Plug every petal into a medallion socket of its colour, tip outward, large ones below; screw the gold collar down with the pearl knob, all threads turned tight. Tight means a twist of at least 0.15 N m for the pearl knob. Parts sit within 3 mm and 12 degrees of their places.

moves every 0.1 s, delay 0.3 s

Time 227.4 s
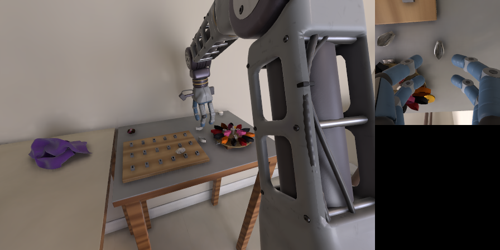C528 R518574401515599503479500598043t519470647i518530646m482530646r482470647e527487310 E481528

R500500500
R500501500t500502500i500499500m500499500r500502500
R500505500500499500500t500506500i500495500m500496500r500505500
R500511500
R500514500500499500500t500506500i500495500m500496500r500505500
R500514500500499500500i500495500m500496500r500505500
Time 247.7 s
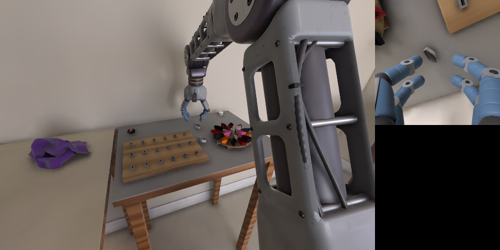C528 R508574408498599511401500488044t518470647i518530646m482530646r482470646e527488311 E481528

R501502500501486500500
hold
hold
hold
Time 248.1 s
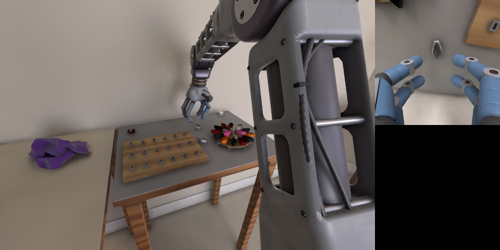C528 R509575409492599512416500446044t518470647i518530646m482530646r482470646e529488311 E481528

R500505500t500503500i500497500m500497500r500503500
R500511500t500505500i500495500m500495500r500504500
R500514500r500504500
R499514500t500505500i500496500m500496500r500504500
R499511500t500505500i500496500m500496500r500504500
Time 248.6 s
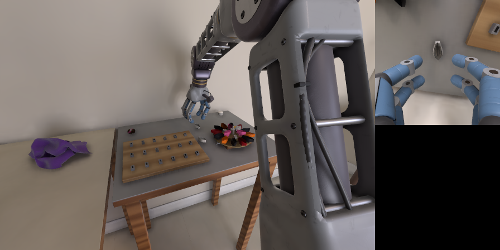C528 R509577409492599512416500446039t518473647i518528646m482527646r482472646e528488312 E481528

R500508500i500496500m500496500r500504500
hold
R500502500t500503499i500495499m500495499r500505499
Rt500499500i500499500m500499500r500501500
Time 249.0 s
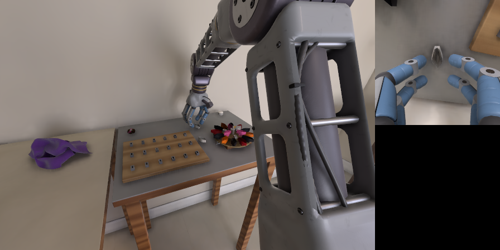C528 R509581409492599512416500446028t518479646i518523646m482523646r482477646e528489313 E481528

R500500500t500499500
Rt500500501i500500501m500500501r500500501
Rt500504501i500496501m500496501r500504501
Rt500505500
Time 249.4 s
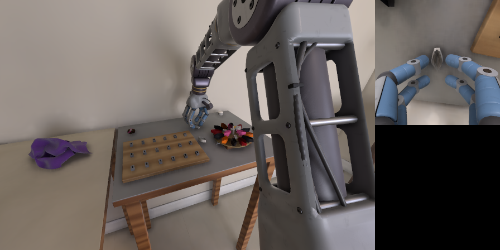C528 R509582409492599512416500446025t518479646i518520646m482520646r482479646e528489313 E481528

Rt500506500i500495500m500495500r500505500
Rt500506500i500494500m500494500r500506500
Rt500505500i500494500m500494500r500506500
R500498500t500500499i500499500m500495500r500506500
R501489499t500506497i500491496m500493497r500506497
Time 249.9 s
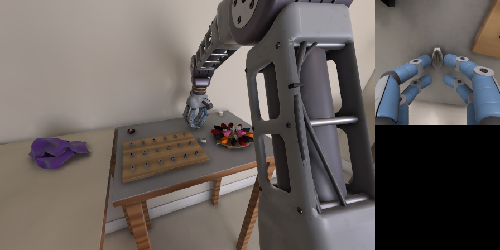C528 R509582409492599512416500446015t518485647i518516647m482515647r482484647e528489313 E481528

R504479496500498501500t500515493i500479490m500483491r500517491
R517470486500490500500t500522490i500470484m500475485r500525485
R531468475500481500500t500524488i500468482m500476485r500524486
R544478465500474500500i500467481
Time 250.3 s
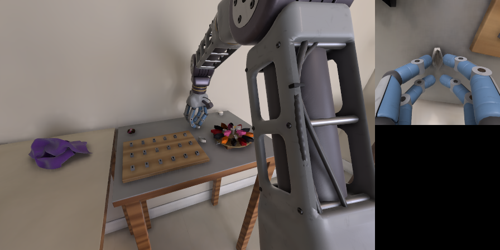C528 R509579408492599512416500446013t518486647i518515647m482508646r482491645e529488311 E481528

R549492460499470500500t500522489i500467482
R542500465499474499500i500468482m500478487r500521487
R530503475499481499500t500521489i500468483r500521488
R516507487499490499500
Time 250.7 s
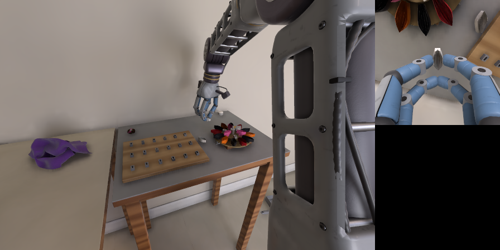C528 R526568394488599509440500420010t518488646i518514647m482505643r482495643e536481297 E481528

R506509496
R501507500
R500502500500500500500t500521490i500469483m500479488r500520488
R500500500
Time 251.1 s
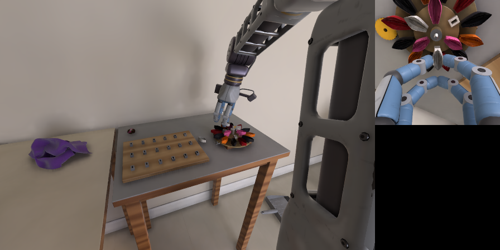C528 R534571387487599506455499411011t518488646i518514647m482505643r482495643e538480293 E481528

hold
hold
hold
R499502501500499500500
R499504501
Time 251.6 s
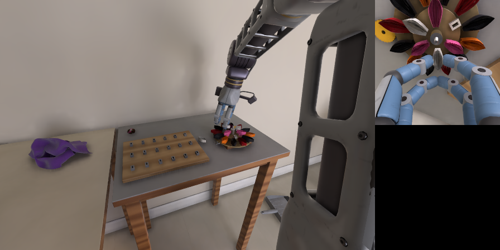C528 R534571387487599506455499411011t518488646i518514647m482505643r482495643e538480293 E481528

R498504501
R498504501t500520490i500470484m500480488r500519489
R499505501
R500506500
R500505500
